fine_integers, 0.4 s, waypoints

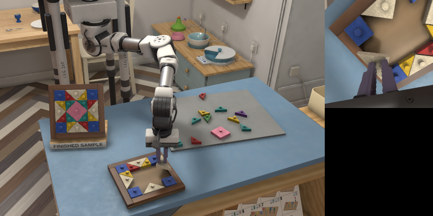R 870 53 71, 0 1 -100, -39 -92 -1, 11. Base. Camera 1786 -343 936, -77 33 -54, 39 92 1
87018,5295,7104,-30728,6198,76,1091,0,0,0

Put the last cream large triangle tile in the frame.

87071,5396,6432,-30719,6208,53,0,1,8,0
